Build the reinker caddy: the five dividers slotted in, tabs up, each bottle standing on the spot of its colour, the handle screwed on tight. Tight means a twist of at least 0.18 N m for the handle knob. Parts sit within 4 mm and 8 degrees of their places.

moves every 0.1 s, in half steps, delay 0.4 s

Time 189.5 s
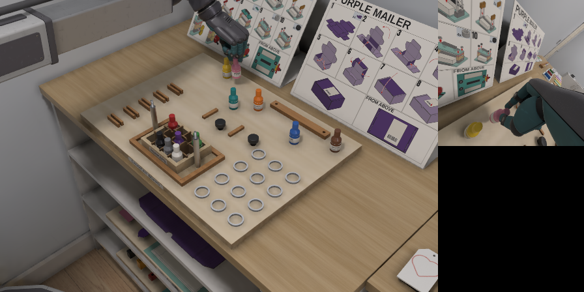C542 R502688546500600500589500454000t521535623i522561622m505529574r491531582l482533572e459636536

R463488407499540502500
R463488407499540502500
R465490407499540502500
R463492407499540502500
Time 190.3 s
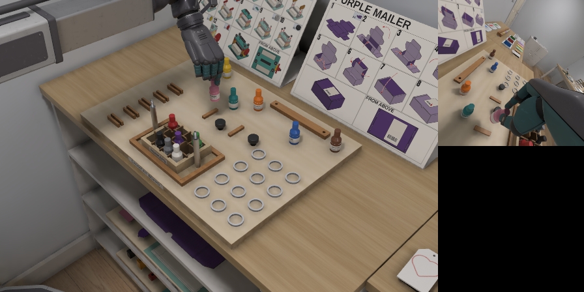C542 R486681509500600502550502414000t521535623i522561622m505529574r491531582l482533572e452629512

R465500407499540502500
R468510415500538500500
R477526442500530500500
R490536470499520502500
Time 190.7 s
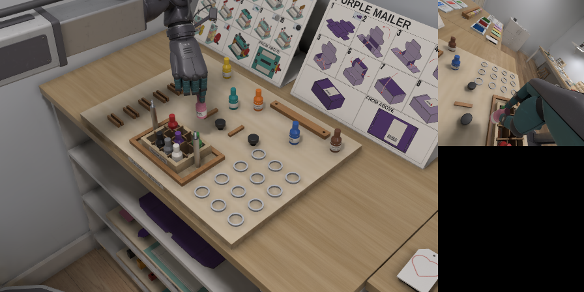C542 R478679490500600502524502403000t521535623i522561622m505529574r491531582l482533572e449627498

R497526490499510502500
R501510496
hold
hold
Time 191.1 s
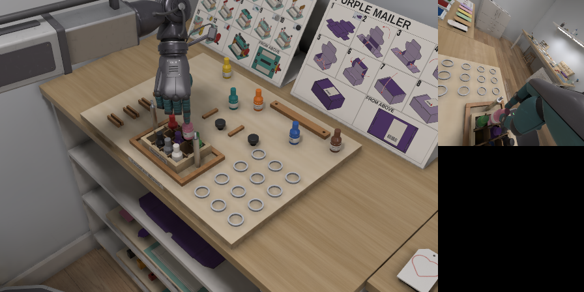C542 R471681474501600503497503400000t521535623i522561622m505529574r491531582l482533572e448629485

R501502498
R501506498504500501500
R501518498
R503530497
R503538499
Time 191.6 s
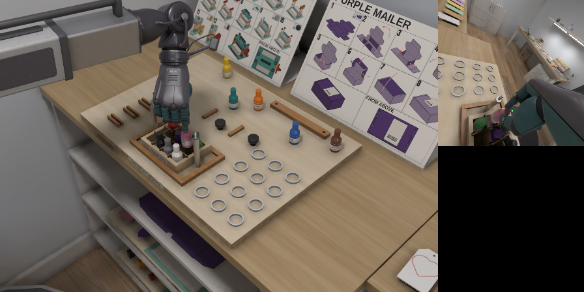C542 R471684472501600503493503400000t521535623i522561622m505529574r491531582l482533572e449631484

R503538499
R501536498
R501530498
R502518501
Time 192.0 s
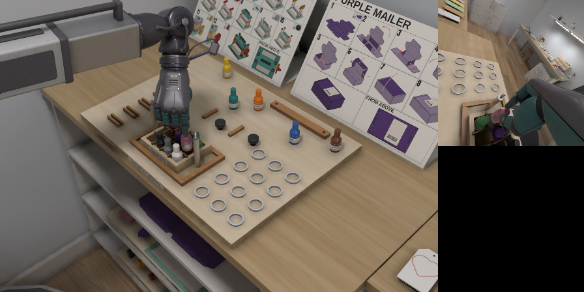C542 R471688472500600504493504400000t521535623i522561622m505529574r491531582l482533572e449634483

R502506501
hold
hold
Rt502490500i500504501
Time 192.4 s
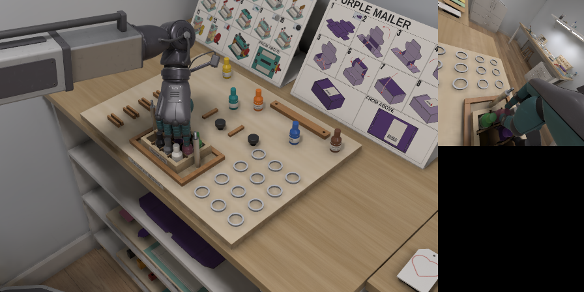C542 R471695472500600504493504400000t521535623i522561622m505529574r491531582l482533572e449640483

Rt504490500
Rt505490499
Rt500496499i500504500
Rt497501500
Rt496504500i499502500
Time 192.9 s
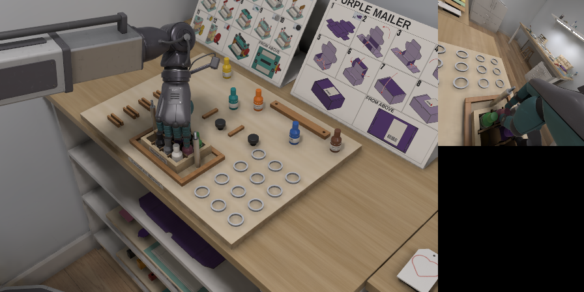C542 R471696472500600504493504400000t522533623i522561622m505529574r491531582l482533572e449641483

hold
Ri499499500
Rt499501500
hold
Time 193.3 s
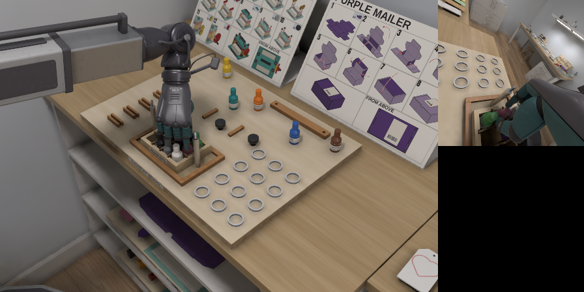C542 R471696472500600504493504400007t524525622i522566623m505529574r491531582l482533572e449641483

hold
R504474506500494500500i500501500
R508452518499484502500
R516458542497474501500
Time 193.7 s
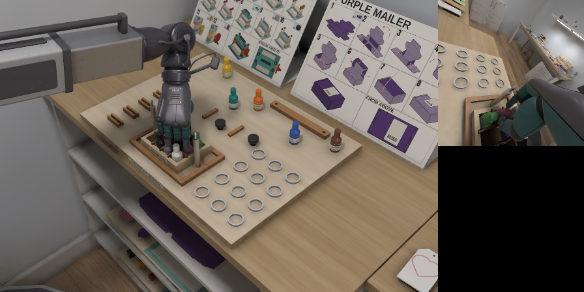C542 R471696472500600504493504400004t521529622i521566623m505529574r491531582l482533572e449641483

R524482567498466499500
R528498583500462500500
R528502583500462500500
R530504584500460500500
